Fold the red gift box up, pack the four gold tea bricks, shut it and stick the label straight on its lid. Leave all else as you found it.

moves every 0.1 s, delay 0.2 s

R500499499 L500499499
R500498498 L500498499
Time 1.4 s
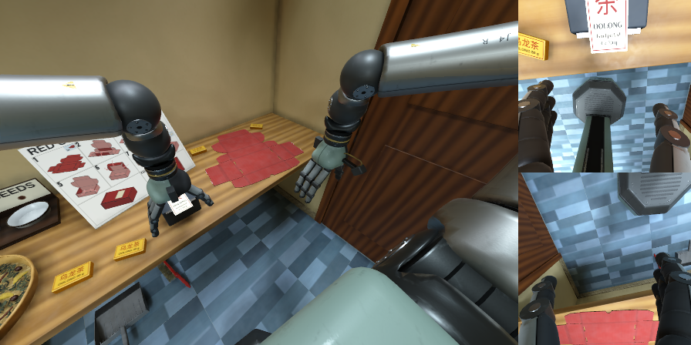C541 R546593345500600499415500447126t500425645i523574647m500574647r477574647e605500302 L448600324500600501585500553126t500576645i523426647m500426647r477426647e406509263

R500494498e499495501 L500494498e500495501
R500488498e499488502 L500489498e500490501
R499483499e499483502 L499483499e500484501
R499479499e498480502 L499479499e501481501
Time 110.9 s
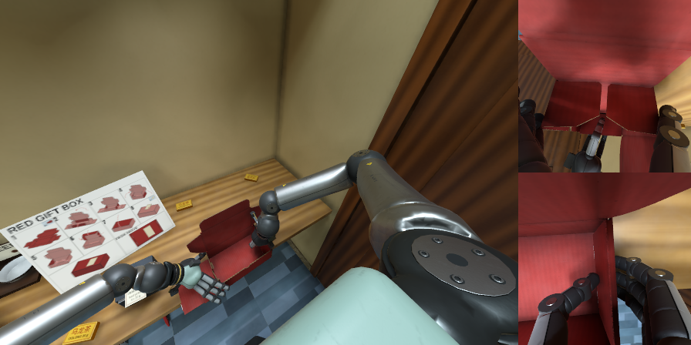C541 R501681345490596527582493556015t500484645i523518647m500517647r477517647e573576343 L457682317556574537444501583126t500583642i523398629m500406636r477410638e378594233

L497502499496503497500r500503501
L496501499495503497500
L497501498496503498500t500501500
L499500499498501499500
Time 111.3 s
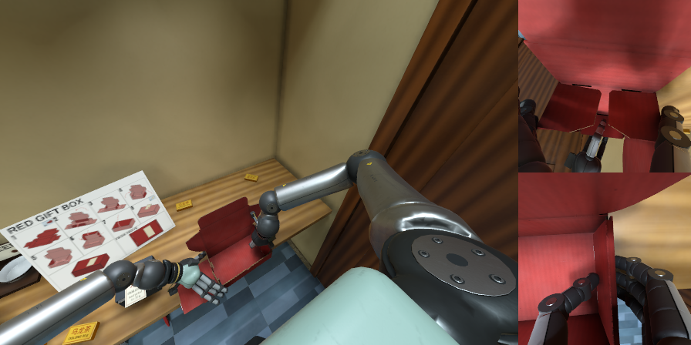C541 R501681345490596527582493556015t500484645i523518647m500517647r477517647e573576343 L456683316560574530448508585126t500586640i523398629m500406636r477408636e379594236

hold
Lt500502499
R500499499 L500499499
L498500497498501499500t500502499
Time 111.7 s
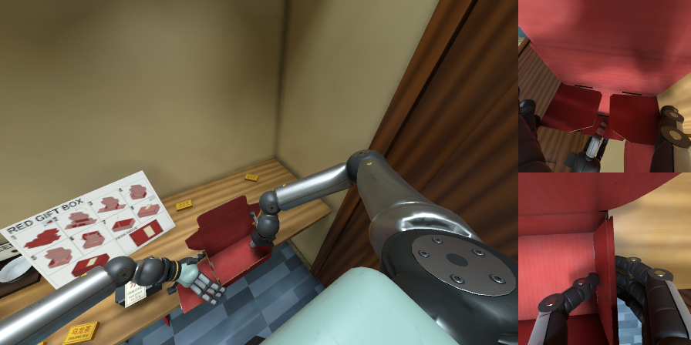C541 R501681345490596527582493556015t500484645i523518647m500517647r477517647e573576343 L455683316561574528449510585126t500586640i523398629m500406636r477408636e380593236

L498500497498502498500
hold
Lm500499500
hold
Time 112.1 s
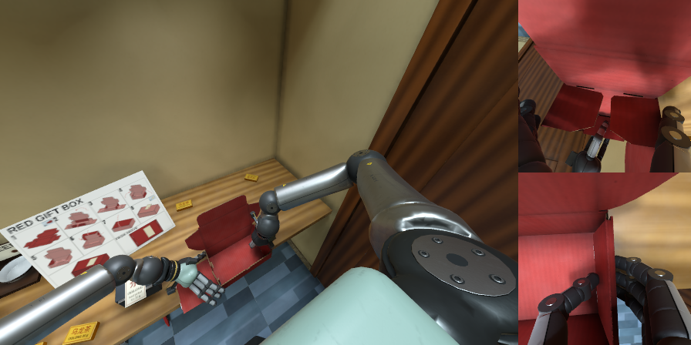C541 R501681345490596527582493556016t500484645i523518647m500517647r477517647e573576343 L455683316563574526450512586126t500587639i523398629m500406636r477408636e380593237

hold
L500500498499500500500m500501500
R501500499 Lm500499499
Lm500500499
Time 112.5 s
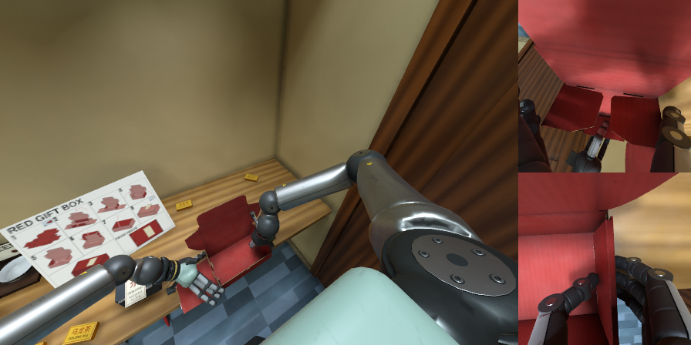C541 R501681345490596527582493556016t500484645i523518647m500517647r477517647e573576343 L455683316563574525450513586126t500587639i523398629m500406636r477408636e380593237

hold
L500499499
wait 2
L500499498
L499498497
hold
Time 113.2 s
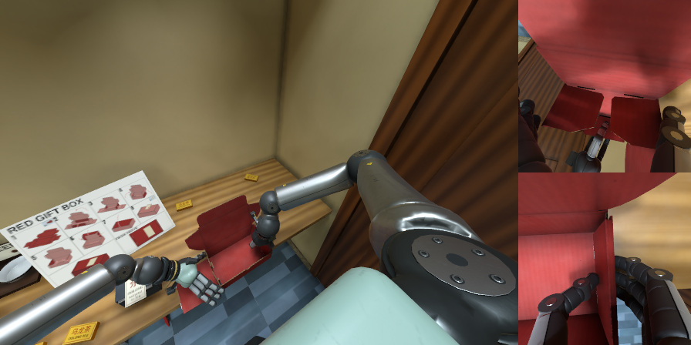C541 R501681345490596527582493556015t500484645i523518647m500517647r477516647e573576343 L455683315563574525450513586126t500587639i523398629m500406635r477408636e380593237

hold
hold
L502500500t500497502i500503502m500496496r500498498
L504499502t500496501i500507504m500500498r500501500
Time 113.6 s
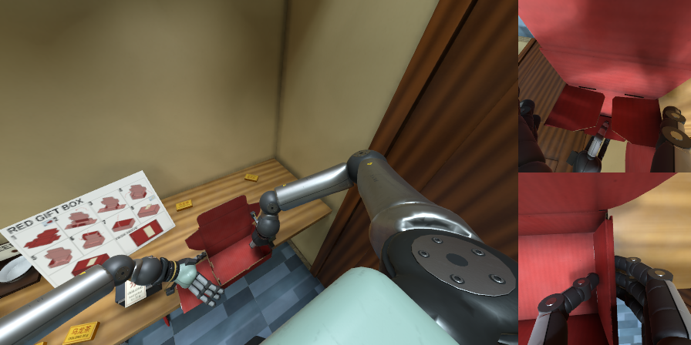C541 R501681345490596527582493556015t500484645i523518647m500517647r477516647e573576343 L455683315563574525450513586126t500587639i523398629m500406635r477408636e379593237

L504499502i500510506m500504501r500505503
R500499499500500501500 L504499501i500511507m500508505r500509506
Li500511508m500510507r500504503
L501499500i500511507m500507505r500501500
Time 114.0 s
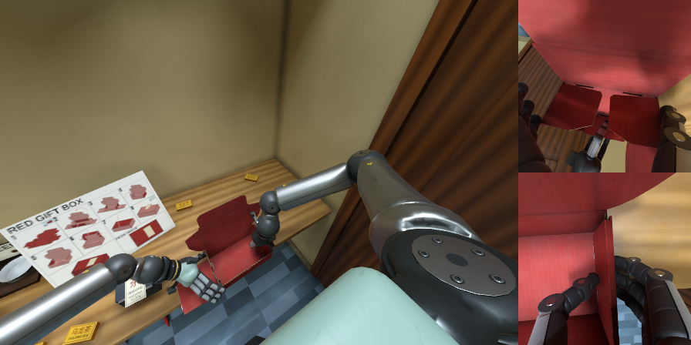C541 R501681345490596527582493556015t500484645i523518647m500517647r477516647e573576343 L456683316563574525450513586126t500583640i523407635m500408635r477410637e380593238

Lt500501499i500507504m500507504r500501500
Lt500497501i500502501m500502501r500506503
Lt500489505i500504502m500505502r500511506
Lt500479509i500509504m500509504r500515508
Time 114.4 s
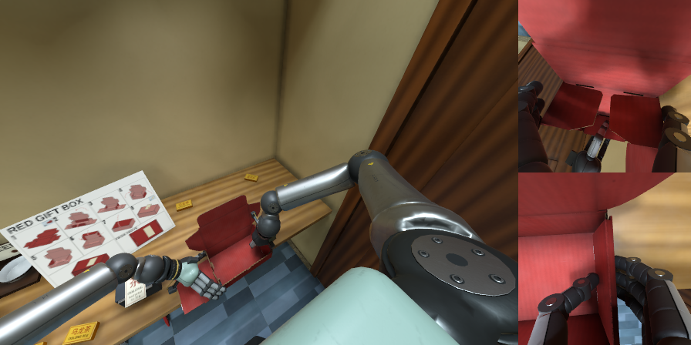C541 R501681345490596526582493556016t500484645i523518647m500517647r477517647e574576343 L456683316563574525451513586126t500584640i523417641m500416641r477410637e380593238

Lt500471509i500514505m500514505r500518508
Lt500476507i500511504m500511504r500514506
Lt500478507i500510505m500511505r500519509
Lt500488504i500503502m500505503r500512506
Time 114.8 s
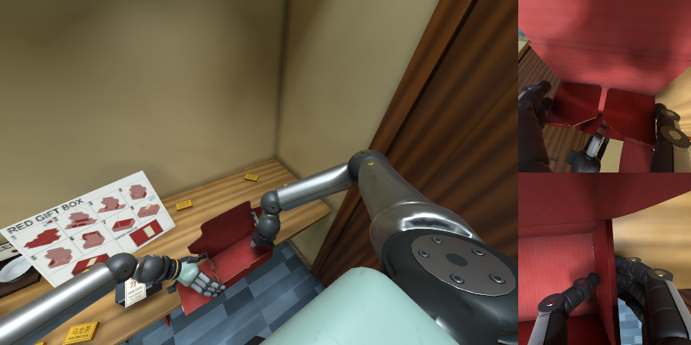C541 R501681345490596526582493556016t500484645i523518647m500518647r477517647e574576343 L456683316563574525450513586126t500573645i523427645m500425644r477416640e380593238

Lt500496501i500499499m500501500r500505502
Lt500501499i500495497m500498498r500500499
Lt500501499i500495498m500498499
Lt500501499i500495498m500498499r500499499
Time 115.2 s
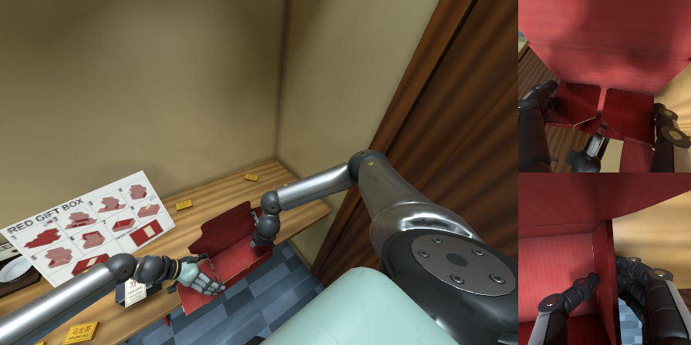C541 R501681345490596527582493556016t500484645i523518647m500518647r477518647e574576343 L456683316562574526450512586126t500574645i523431647m500426645r477415640e380593238

Lt500501499i500497499m500498500
Lt500503498i500496500m500496500r500497498
Lt500509495i500494498m500493498r500494496
Lt500513493i500493497m500493497r500493495
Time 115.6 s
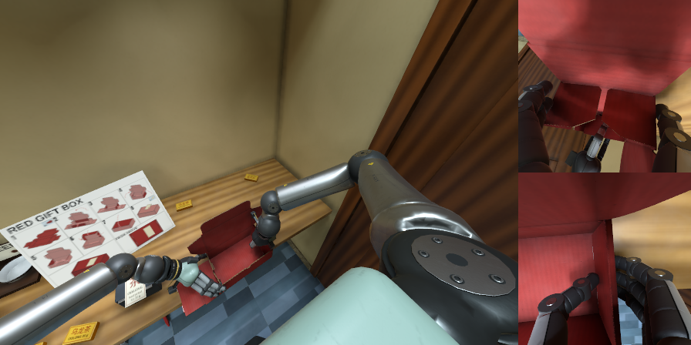C541 R501681345490596526582493556016t500484645i523518647m500518647r477518647e574576343 L456683316563574525450513586126t500576643i523425645m500423644r477412638e380593238

Lt500513492i500492495m500494496r500494496
Lt500507496r500498498
Lt500502500i500497498m500498499r500501501
Lt500498502r500502502
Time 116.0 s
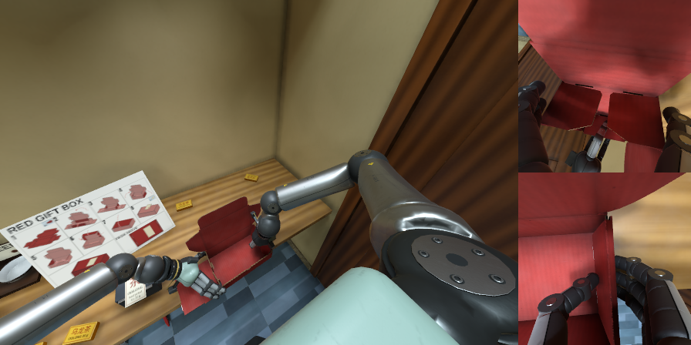C541 R501681345490596526582493556016t500484645i523518647m500518647r477517647e574576343 L456683316563574525450513586126t500588637i523417641m500416641r477406634e380593238

Lr500503502
Lm500501500r500503502
Lr500503502
Lr500503502
Lr500503502
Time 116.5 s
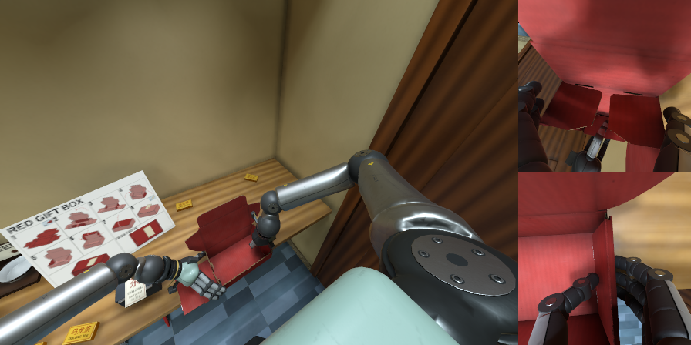C541 R501681345490596526582493556016t500484645i523518647m500517647r477517647e574576343 L456683316563574525450513586126t500587638i523415640m500415640r477409636e380593238

Lr500503502
Lr500503502
hold
L501500499r500503502
L504500500499495499500
L507500501499491499500
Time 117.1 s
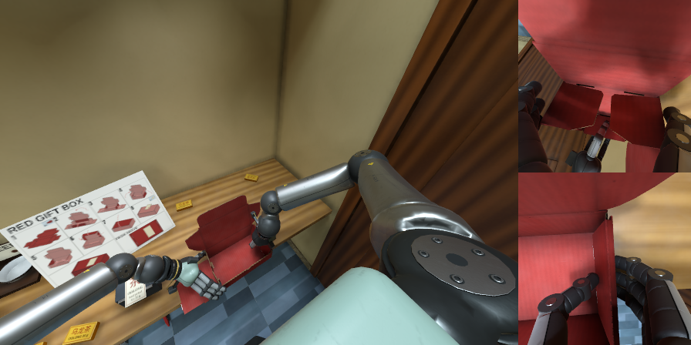C541 R501681345490596526582493556016t500484645i523518647m500517647r477517647e574576343 L456683316563574525450513586126t500587638i523415640m500415640r477411637e380593238

L507500502499489499500
L507500502499488499500t500498501i500501500m500502501r500502501
L508500503499488499500t500494503i500503501m500504502r500504502
L508500504499489499500t500490505i500505503m500507504r500506503
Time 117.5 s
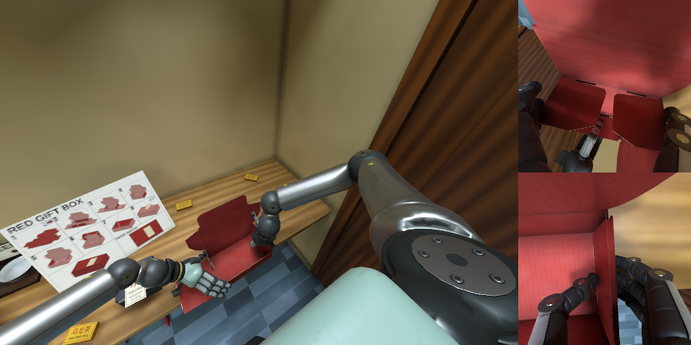C541 R501681345490596527582493556016t500484645i523518647m500518647r477517647e574576343 L459683317560573533438516577126t500587638i523416640m500414639r477412638e381597235

R499500498 L505500503499493499500t500489505i500505503m500508504r500505503
Lm500509504r500504502
Lt500493503m500508504
Ri500497499 Lt500496502i500500499r500503501
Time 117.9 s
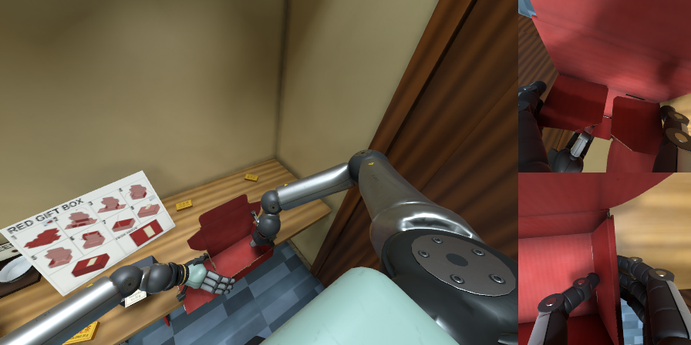C541 R502681346490596527582493556018t500484645i523520648m500520648r477520648e574576343 L460684318557573537432517571126t500582640i523420643m500414639r477416640e381599233

L503499502t500498501i500499499m500506503r500502501
Rt500502499i500498499r500494498 Lt500499501i500498499
R500501498500499500500t500506498i500497499m500495499r500492498 Lr500501501
R501501500 L502499502499498500500t500497502m500507504r500502501
R502502501500500499500t500506498r500493498 Lm500506504r500501501
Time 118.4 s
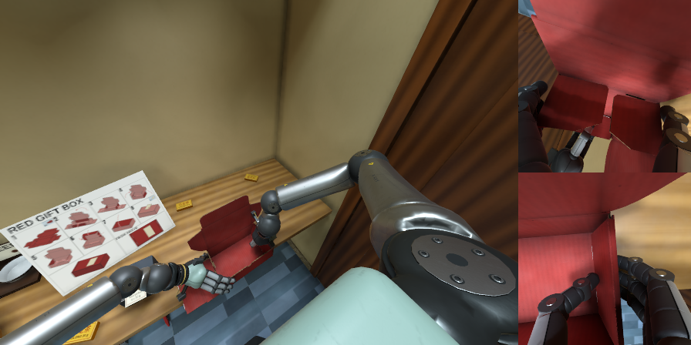C541 R502681346490596527582493556018t500484645i523520648m500520648r477520648e574576343 L460684318557573538432517571126t500583640i523421642m500415639r477416640e381599233

R503502502 L502499501t500499501i500499500m500504503
R502502501m500497499r500496499 Lt500501499i500498499m500503502r500499500
R502501501500500500500 Lt500502499i500498499m500502501r500498499
R501501500 Lt500500499i500500501m500503502r500500501
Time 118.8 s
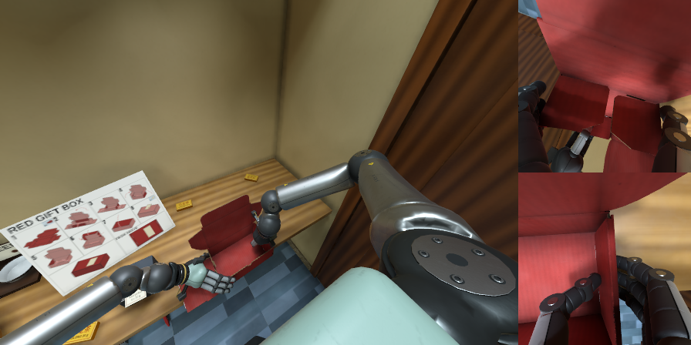C541 R503682347491596527582492557012t500488644i523519647m500518647r477517647e574576343 L461684318557573538431517570126t500583640i523419642m500417641r477416640e381599233

Ri500498500m500498500r500496500 Lt500499500m500502501r500501500
Ri500495499m500499500r500498500 Li500501500r500501500
Rt500503499 Lt500500501m500501501
Rm500498500r500497499 Li500499499
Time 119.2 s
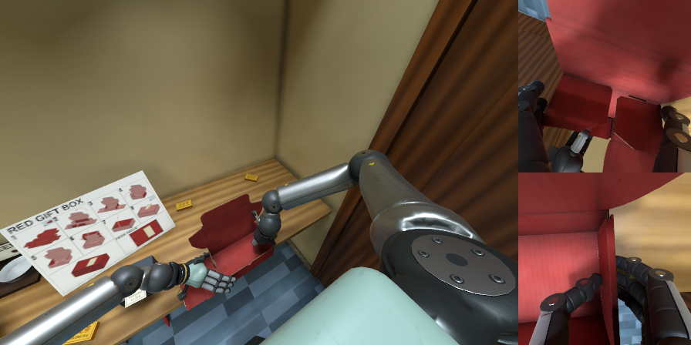C541 R503682348491596527582492557011t500489643i523518647m500517647r477516647e574576343 L461684318557573538431518570126t500584639i523418642m500418642r477416641e381599233

Lt500498501i500499500
Lt500498500
Lt500499500
Ri500497499 Lr500499500
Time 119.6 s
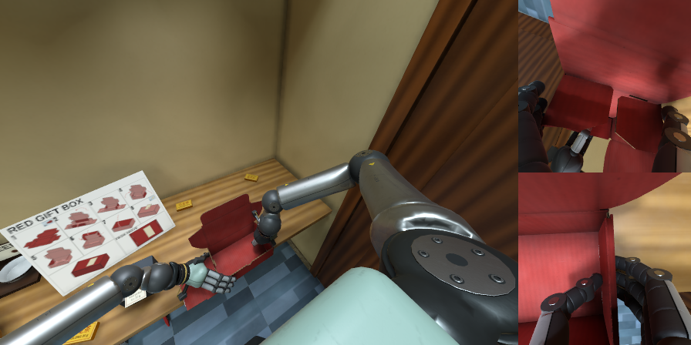C541 R503682348491596527582492557010t500489643i523517647m500517647r477515647e574576343 L461684318557573538431518570126t500584640i523418641m500417642r477416640e381599233

Lm500501500
Rm500498499
hold
Rr500497499
hold
Lt500500501
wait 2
Lt500499500
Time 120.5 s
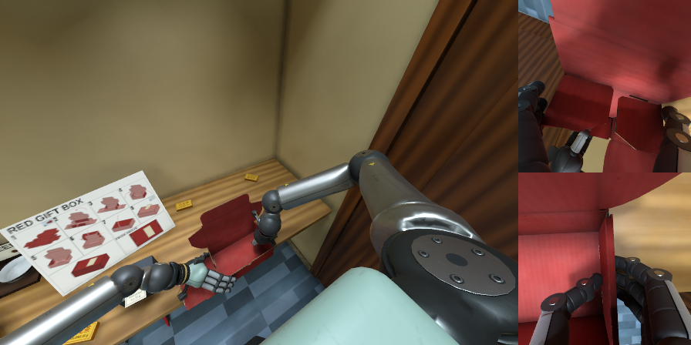C541 R503682348491596527582492557009t500489643i523517647m500516647r477515647e574576343 L461684318557573538431518570126t500585639i523418642m500418641r477415640e381599233

hold
Rt500506497i500496499m500497499r500496499
R500500499t500516492i500492498m500493498r500492498
R500501499t500525484i500486495m500487495r500486495
R500501499t500521487i500488496m500490497r500489496
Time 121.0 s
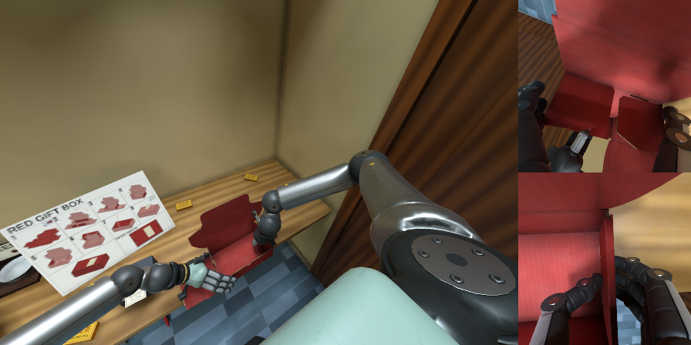C541 R503682348491596527582492557006t500491642i523516647m500515647r477514647e574576343 L461684318557573538431518570126t500586639i523418642m500418641r477415640e381599233

R500502498t500519488
Rt500521486i500488496m500489497r500489496
Rt500523483i500486495m500487495r500487495
Rt500525482i500485495r500486495
hold
Rt500525482
R500501499
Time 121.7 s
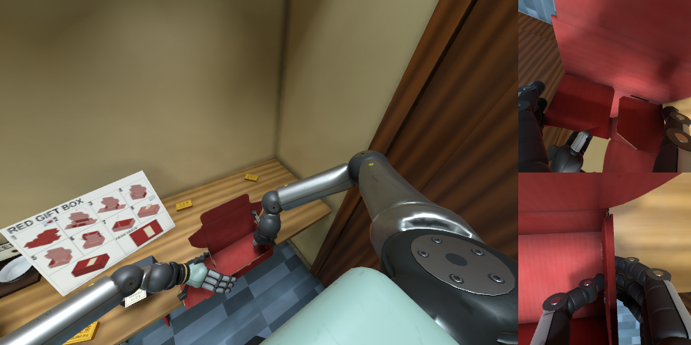C541 R503683348491596528582491556003t500494641i523515647m500514646r477513646e574577343 L461684318557573538431518570126t500586639i523418642m500418641r477415640e381599233

hold
R501501499t500525481i500486495m500487496r500487495
R501502499500499500500
R501504499502500497500
R501506499504500494500t500526480r500487496
R501509499504500492500
R501510499504500492500
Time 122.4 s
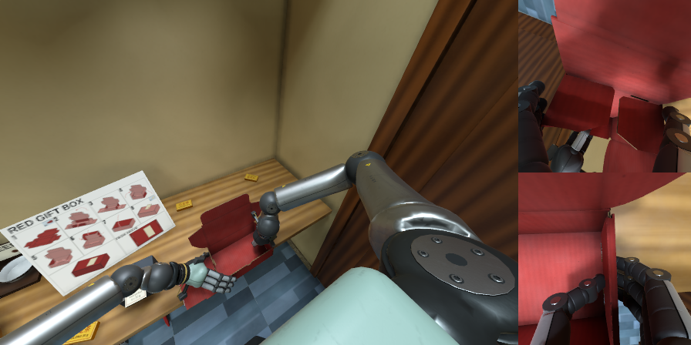C541 R503683348495595531582486556002t500494640i523516647m500514647r477513646e570578344 L461684319557573538431517570126t500586639i523418642m500418641r477415640e381599234

Rt500518490i500482493m500482493r500484493
R502508500 Lt500501500i500498499m500498499
Li500497498
hold
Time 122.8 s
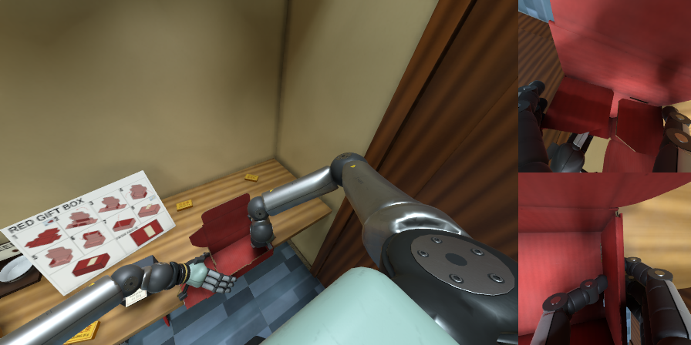C541 R503684348502594535580477555001t500496638i523517647m500515647r477514647e563580345 L461684319557573538431518570126t500585639i523418642m500418641r477415640e382599234

hold
hold
R500500500500500500500
hold
hold
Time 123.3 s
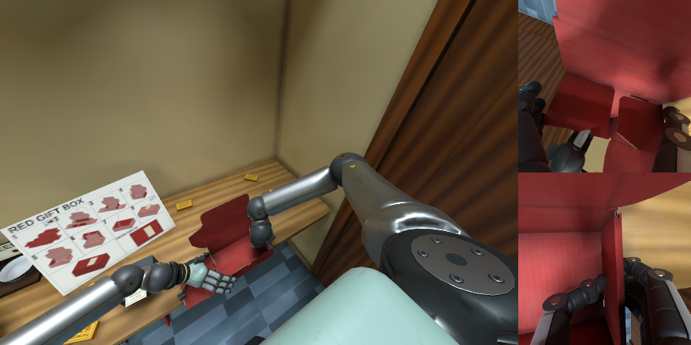C541 R503684348502594535580477555002t500496639i523517647m500515647r477513646e562580345 L461684319557573538431518570126t500586639i523415640m500416641r477415640e382599234

hold
hold
R502505500 L501500500
R504509500499499500500 L502501501t500500499
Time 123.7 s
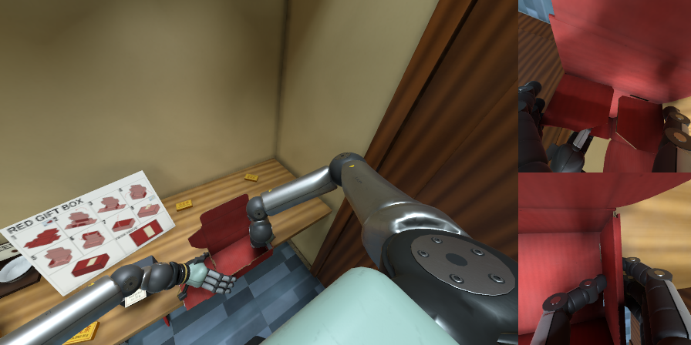C541 R502683348502593535580477555002t500495639i523517647m500515647r477513646e562580345 L461683319557573538431518570126t500587639i523415640m500416640r477415640e381599233

R504509500
R504509500
Lt500499500
hold
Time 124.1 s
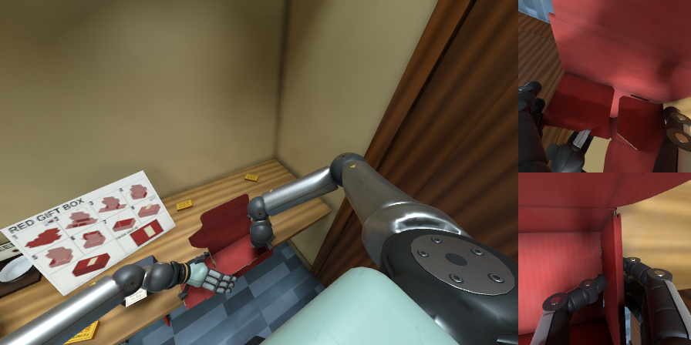C541 R503684349502593536580477556002t500496639i523517647m500515647r477513646e563580345 L461684320557573538431518570126t500587638i523415640m500415640r477415640e382600235

Lt500499501
hold
L501500502
hold
Lt500498501
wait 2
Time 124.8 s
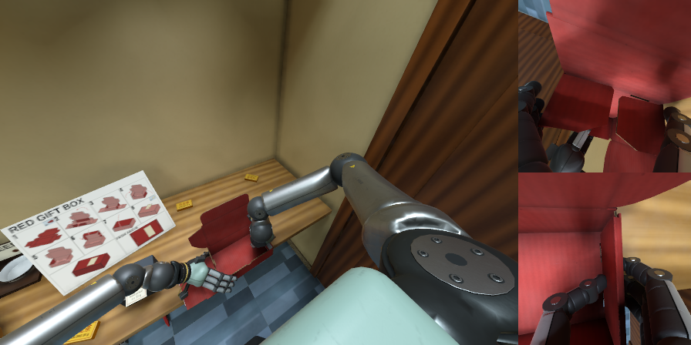C541 R503684349502593536580477556002t500496639i523517647m500515647r477513646e563580345 L461684320557573538431517570126t500586638i523415640m500415640r477415640e382600235

R504511499500500497500
R504513499502500495500 Lt500499501
R504515499502500494500
R504516499502500494500
R504516500
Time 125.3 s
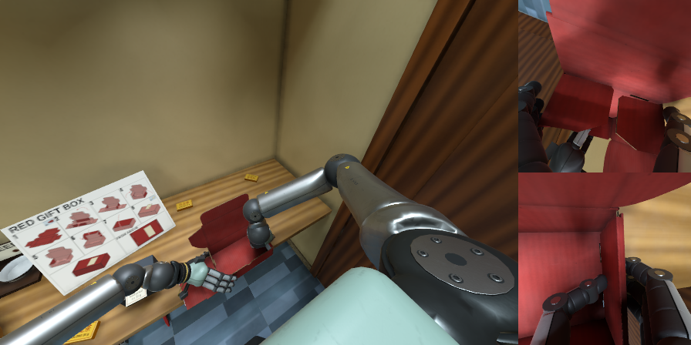C541 R502684349507592539579471554001t500497638i523518647m500515647r477513646e557582346 L461684320557573538431517570126t500587638i523415640m500414640r477415640e382600235

Lm500502501
hold
hold
R506508500498499505500t500507497i500489497m500490497r500491497 L501500501500501500500
R506501500498499510500t500500501i500499500m500499500r500499500 L501500501500503500500t500498501
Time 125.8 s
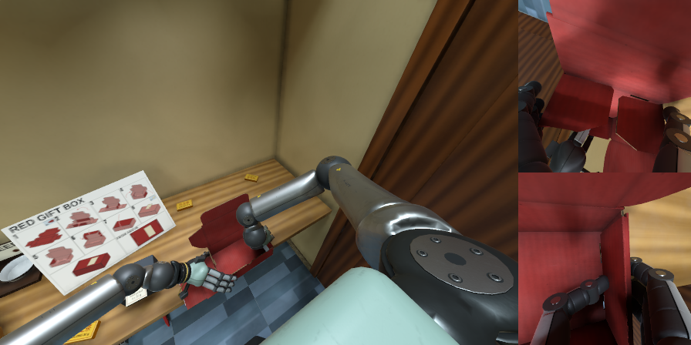C541 R502685349510591541578467554000t500498637i523519647m500516647r477514646e553583346 L461684320557573538431517570126t500587638i523415640m500415640r477415640e382600236

R506496501498499513500t500499500i500501500m500501500r500501500 L501500500500503500500
R505491501499499513500 L501499499500503500500
R503487500500499513500t500500499i500500499m500500499
R501485499500500511500t500500499i500501499m500500499r500500499 L500499498t500501500m500499500
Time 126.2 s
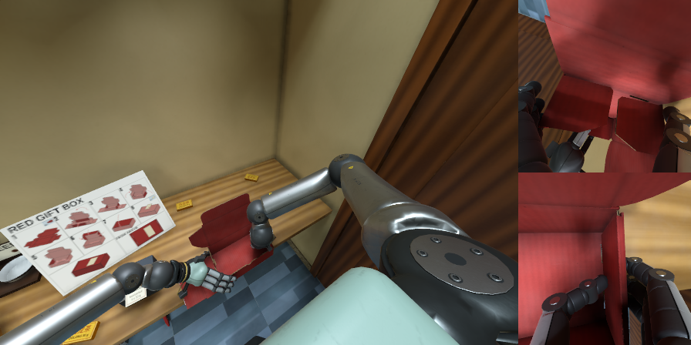C541 R503683348497592539581479555005t500495638i523520648m500518648r477516647e569579343 L461684319558573536433518572126t500586639i523415640m500416640r477415640e382599234

R499483499500500507500t500496500i500504500m500504500r500504500
R498481499t500485503i500507500m500509499r500508499
R498480499t500478505i500508500m500510499r500510499
R499482499t500476505i500505499r500509499
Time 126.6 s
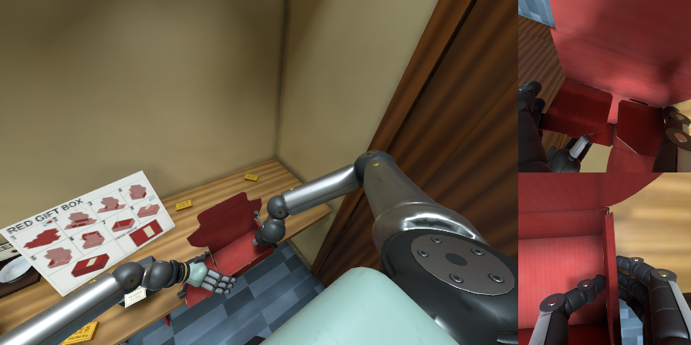C541 R503677348485591539583490555012t500492639i523522647m500521648r477520647e578575342 L461684319559573536434517573126t500587639i523415640m500415640r477415640e382599235

R500489499t500479504i500502500m500502500
R500495498t500492502i500499500m500499500r500501500
Rt500499501i500499500m500499500r500501500 Lm500501500
Rt500511498i500496499m500496499r500496500
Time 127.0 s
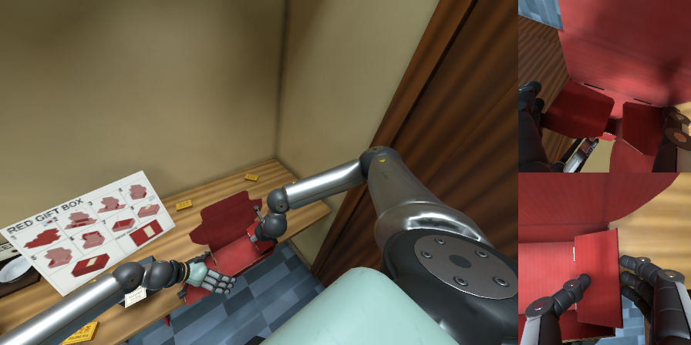C541 R503671348485591539583490555042t500470644i523528646m500529647r477530646e579573342 L461684319559573536434518573126t500587639i523415640m500415640r477415640e382599235

Rt500521495i500491498m500491498r500491499
Rt500528490i500487496m500486496r500486497
R500500499t500518494i500492498m500491498r500490498 L500499498
Rt500508498i500494499m500493499r500492499
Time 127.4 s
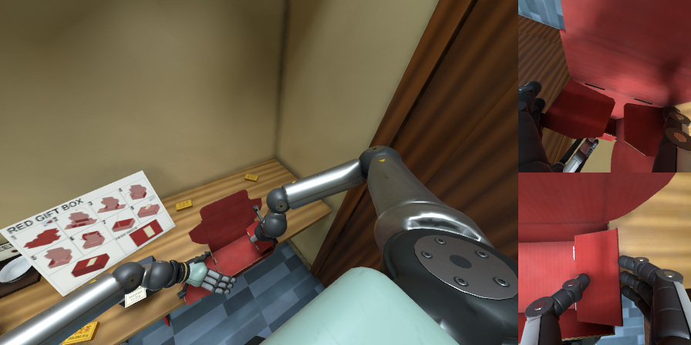C541 R503671348485591539583490555028t500478643i523522645m500524646r477527646e579573342 L461684319559573536434517573126t500587639i523415640m500416640r477415640e382599235

Rt500496504i500499502m500499501r500497501
Rt500491505i500502502m500501501r500499501
Ri500502502m500501502
Rt500495503i500501501m500500501
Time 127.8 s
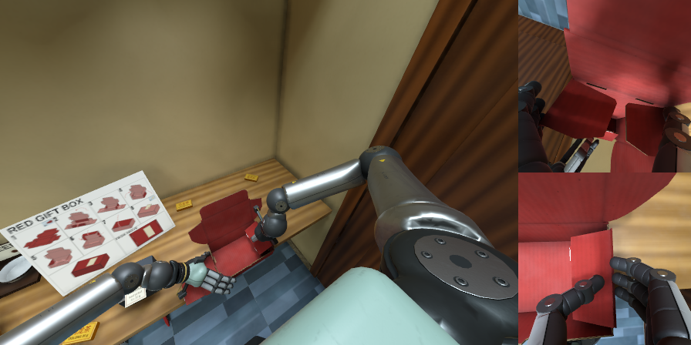C541 R503671348485591539583490555011t500489640i523516645m500517645r477520645e579573342 L461684319558573536434517573126t500587639i523415640m500416640r477415640e382599234

Rt500489499i500484494m500508501r500510500
Rt500487497i500483493r500510499
Rt500488496i500483492m500509500r500509498
Rt500497499i500485491m500509500r500503499
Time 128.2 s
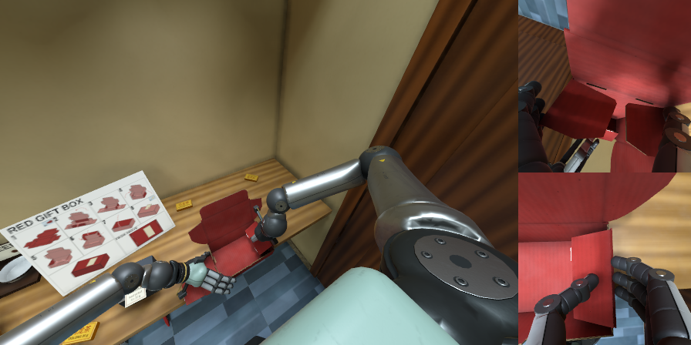C541 R503671348485591539583490555024t500480642i523510644m500522646r477524646e579573342 L461684319559573536434517573126t500587639i523415640m500415640r477415640e382599234

Rt500503501i500485490m500505500r500499500
Ri500486489m500500501r500497501
Rt500509502i500487489m500497500
Rt500511502i500490490m500496500r500496501
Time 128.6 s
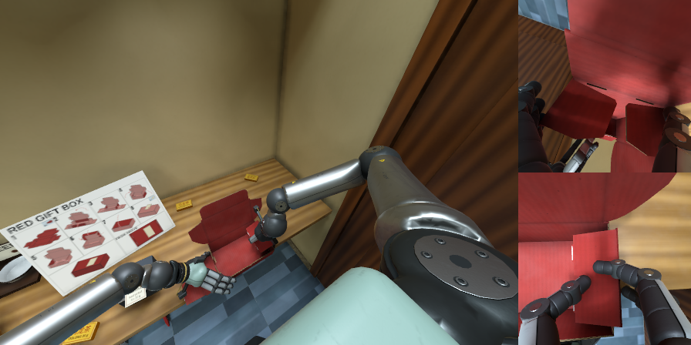C541 R503671348485591539583490555039t500474641i523493634m500530646r477529645e579573342 L461684319559573536434517573126t500587639i523415640m500416640r477415640e382599234

Rt500512501i500493491r500494501
Ri500496493r500493501
Rt500504498i500498494r500492500
Rt500497496i500499494r500492498
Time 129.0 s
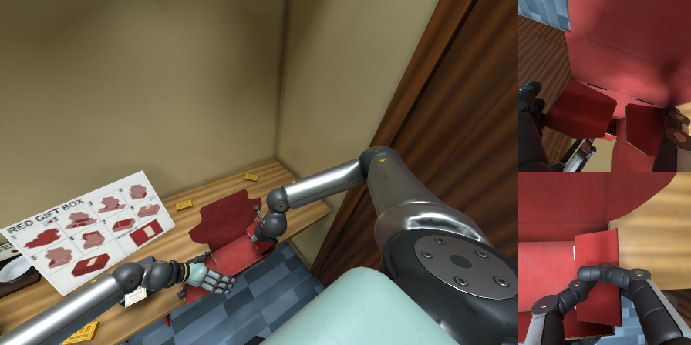C541 R503671348485591539583490555028t500482643i523480622m500527647r477528646e579573342 L461684319559573536434517573126t500587639i523415640m500416640r477415640e382599235

Rt500491494i500499494r500493497
hold
Rt500492502i500499494r500506500
Rt500497503i500500494r500512500
